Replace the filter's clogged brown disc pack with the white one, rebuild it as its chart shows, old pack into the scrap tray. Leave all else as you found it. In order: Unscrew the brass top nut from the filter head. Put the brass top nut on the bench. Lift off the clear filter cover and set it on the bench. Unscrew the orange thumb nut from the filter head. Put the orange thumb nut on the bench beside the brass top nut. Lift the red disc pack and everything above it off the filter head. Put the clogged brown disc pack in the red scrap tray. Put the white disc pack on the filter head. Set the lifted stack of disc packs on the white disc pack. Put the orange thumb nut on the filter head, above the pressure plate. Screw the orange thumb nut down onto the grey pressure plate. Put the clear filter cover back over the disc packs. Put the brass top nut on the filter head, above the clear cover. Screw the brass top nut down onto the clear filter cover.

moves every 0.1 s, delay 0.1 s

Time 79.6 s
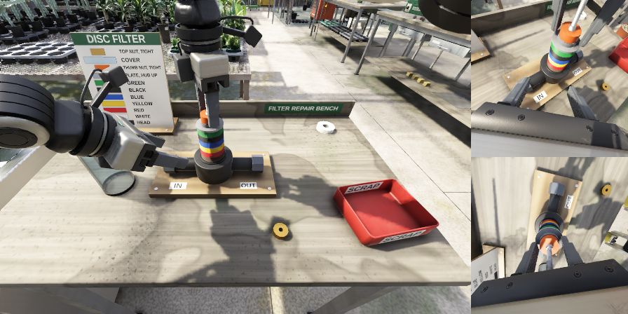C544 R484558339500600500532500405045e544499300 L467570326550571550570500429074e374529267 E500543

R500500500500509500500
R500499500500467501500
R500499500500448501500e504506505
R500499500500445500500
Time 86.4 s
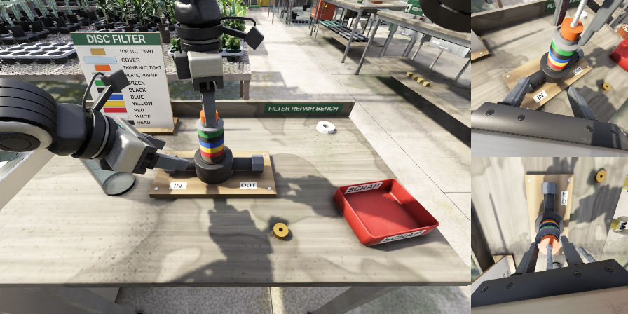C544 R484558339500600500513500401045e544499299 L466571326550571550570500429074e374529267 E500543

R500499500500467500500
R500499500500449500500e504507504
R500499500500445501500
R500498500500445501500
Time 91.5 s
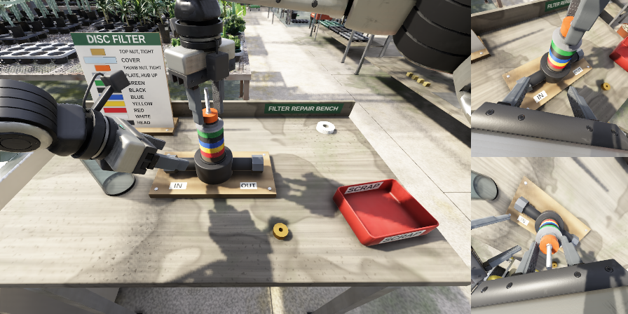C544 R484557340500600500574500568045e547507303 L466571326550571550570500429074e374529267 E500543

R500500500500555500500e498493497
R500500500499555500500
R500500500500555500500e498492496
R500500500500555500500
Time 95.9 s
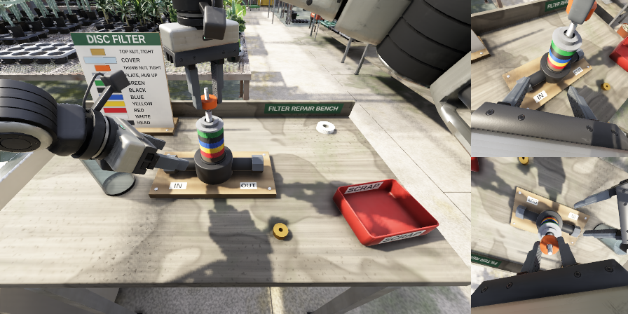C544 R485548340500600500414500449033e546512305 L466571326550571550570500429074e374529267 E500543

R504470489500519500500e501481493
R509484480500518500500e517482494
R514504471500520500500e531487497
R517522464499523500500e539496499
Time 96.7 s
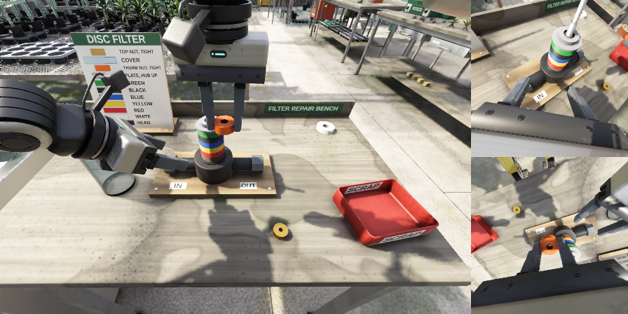C544 R494552317500600501401499513033e563504302 L466571326550571550570500429074e374529267 E500543

R512543473499525500500
R511545476500526500500
R509546479500526500500
R508547481500525500500 L502501501
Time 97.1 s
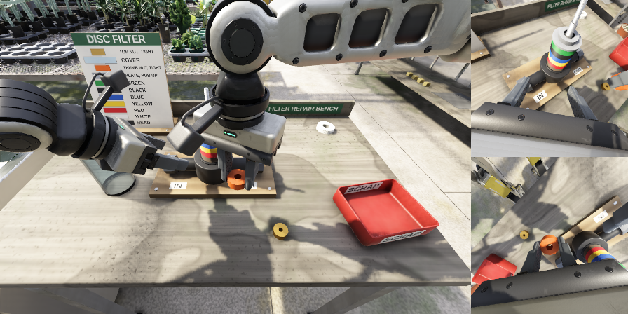C544 R499572306500600501414499550033e571510302 L466571326550571550570500429074e374529267 E500543

R506548485500525500500 L512503507
R505547490499524500500 L522506513
R503540494499520500500 L528509517
R501530497500514500500e496513504 L529509520
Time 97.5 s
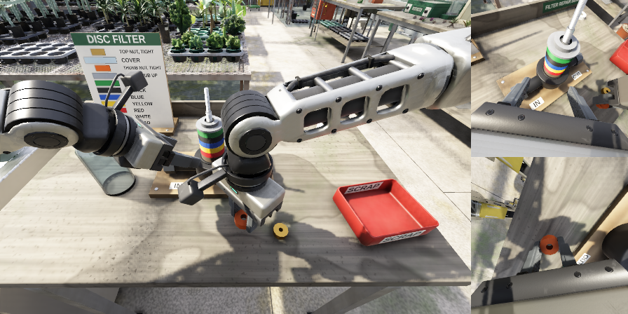C544 R502592300500600500437500578033e572519305 L473573330550571550570500429074e378529274 E500543

R500521499500508500500e495506502 L525508519
R500514500e496504501 L520507518
R500506500e500505501 L516505516
L513503514500500500474
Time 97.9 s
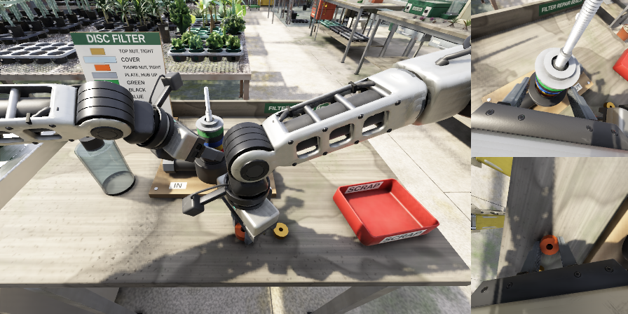C544 R502601299500600500446500584033e570523306 L484576339550571550570500429074e388530287 E500543

L508503508
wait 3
L500501500500500500493
L500501500500500500504
hold
hold
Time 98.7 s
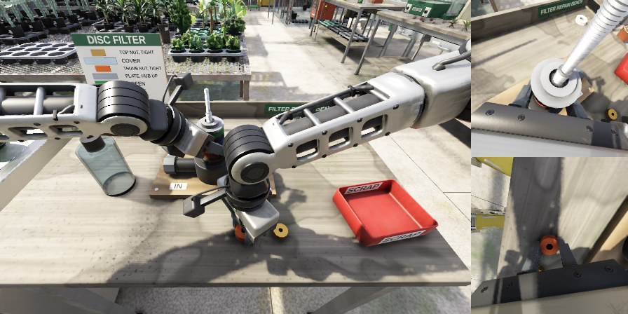C544 R502601299500600500446500584033e570524306 L486577341550571549570500429054e391530291 E500543

hold
R500501501500500500525
hold
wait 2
L500495500
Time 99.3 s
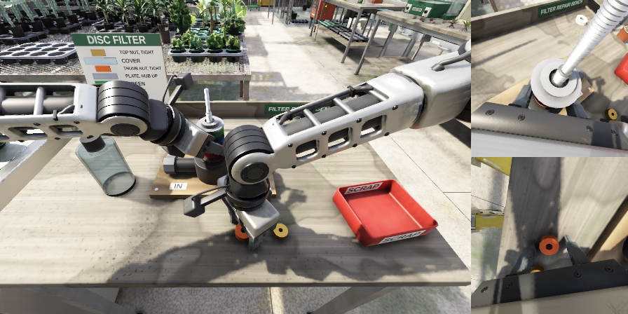C544 R502602300500600500446500584058e570524306 L486577341550571549570500429054e391530291 E500543

L500485500
R500494499500501500500 L500473501
R500483499500502501500 L500465500
R500478501499506503503 L500462500e500479496
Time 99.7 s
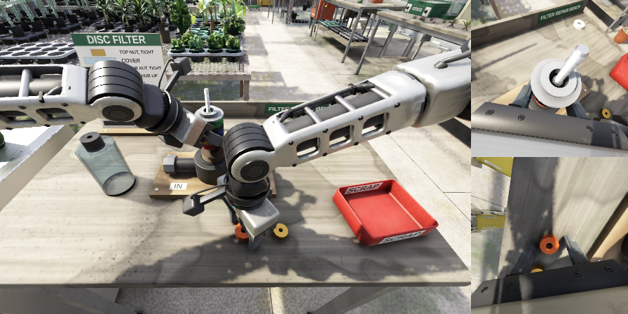C544 R502600299500600500446500584058e570524306 L486569341550571549570500429054e391527290 E500543

R499480501497511505500 L500462500
R498483502496515507500 L501462500
R498484505496516509500 L500462501
R498485508496516509505e518498493 L500463500
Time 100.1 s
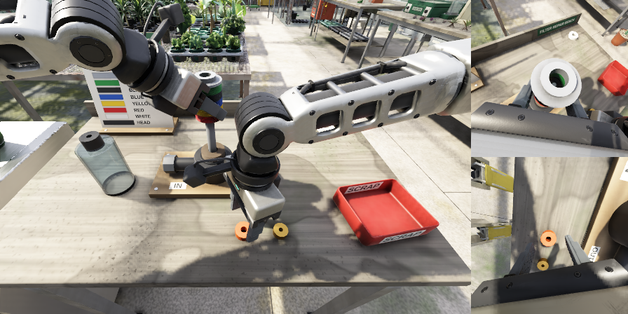C544 R501590300490599497463499593061e576521304 L487552341550572549570500429054e392519289 E500543

R498486510497516509500e516498493 L500463500
R497486512498516509500e517501493 L496465500
R497488513498516509500e516502493 L489471499
R497490514499516509505e514501493 L479479497
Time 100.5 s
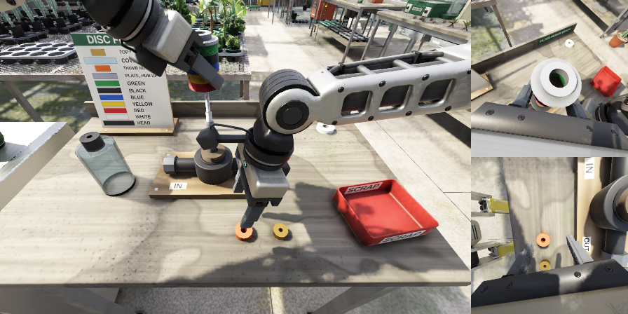C544 R500584305475597497486500599066e584521301 L485537341550571549570500429054e393512288 E500543

R496491516500516509500 L470487496
R496492517500516510503 L465494495
R496493517501516510500 L463500496
R496494517502516509500 L463503496
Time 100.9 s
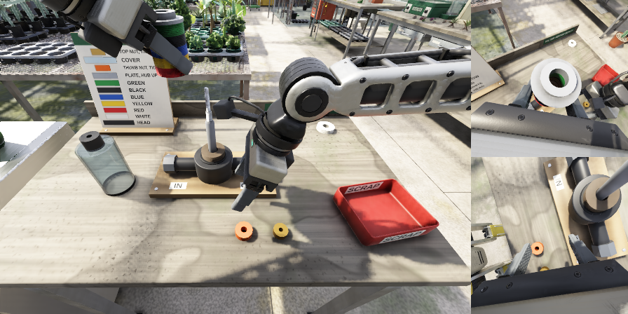C544 R499580312462592504512500599074e590521298 L472532339550571550570500429054e385514280 E500543

R495495518502516509500 L464504495e480511474
R494496519502516509500 L464505495e482510473
R494497519503516509500 L465506495
R493498519504516508503 L469507496
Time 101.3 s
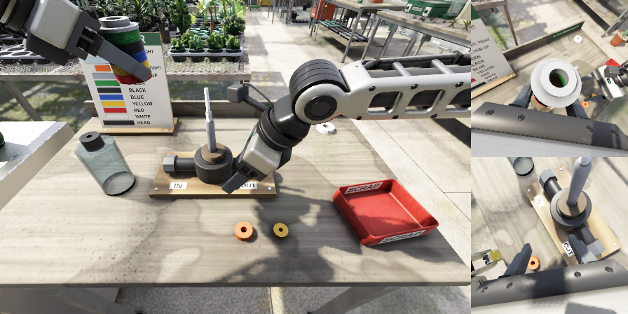C544 R496578320452586518536500593074e593523296 L455534338550571550570500429054e377519269 E500543

R493498518504516508500 L476505497
R492499518505516508500 L485503498
R492500518505516508500
R492502516505516507500
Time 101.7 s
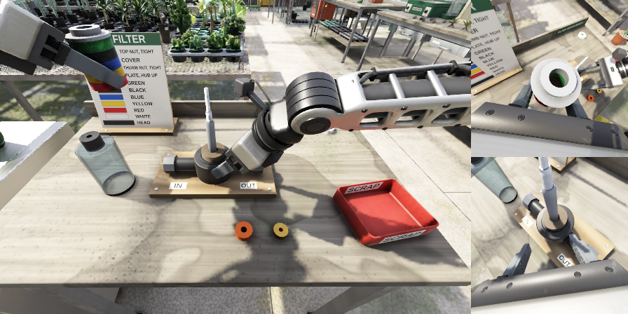C544 R493577329449578536557500582077e592525297 L446536336550571549570500429054e372524261 E500543

R492502514505514506500
R489503514504510505500e486508508
R485505516e483504509
R483507516
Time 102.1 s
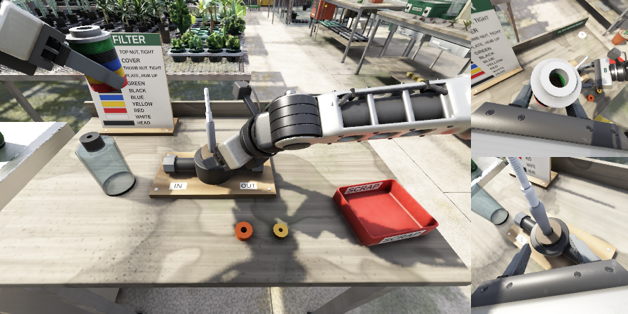C544 R488579335450571550571500570077e588530300 L446536336550571549570500429054e372524261 E500543

R484506516 L499500500500500499500
R489504512 L500499500
hold
hold
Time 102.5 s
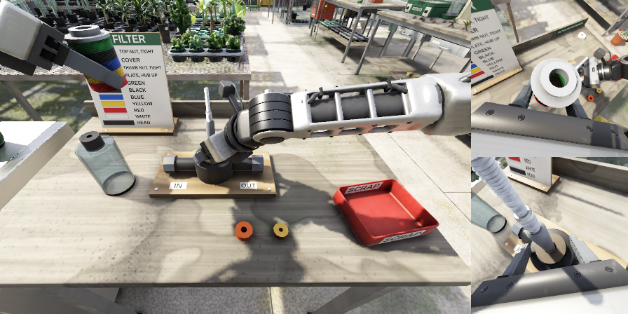C544 R483581341450571550571500570077e581531303 L446536336550571549570500429054e372524261 E500543

hold
hold
hold
R500500500500500500472
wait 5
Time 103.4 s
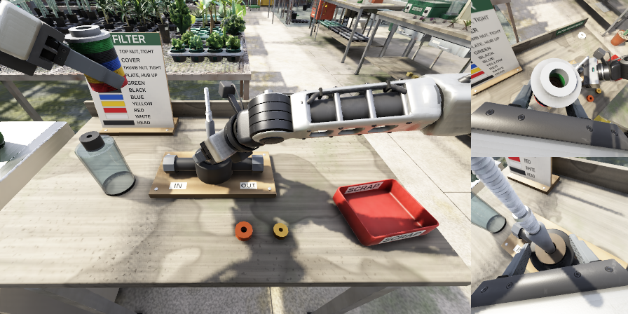C544 R483581341450571550571500570077e581531303 L446536336550571549570500429054e372524261 E500543

hold
hold
R500493500
R500480500500500500493
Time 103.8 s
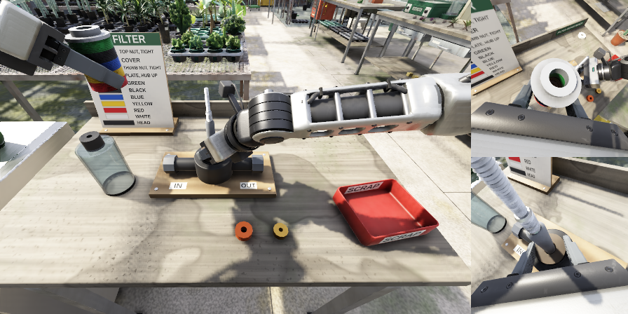C544 R483581341450571550571500570054e581531303 L446536336550571549570500429054e372524261 E500543

R500467500
R500460500e499475497
R500457500e500471495
R500455500e499476495
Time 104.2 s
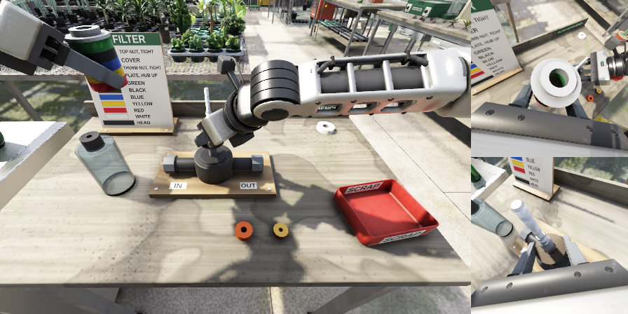C544 R483568341450571550571500570053e581524302 L446536336550571549570500429054e372524261 E500543

R500456500e499479495
R500456501e497479495
R501456500e498479494
R502456499500501500500
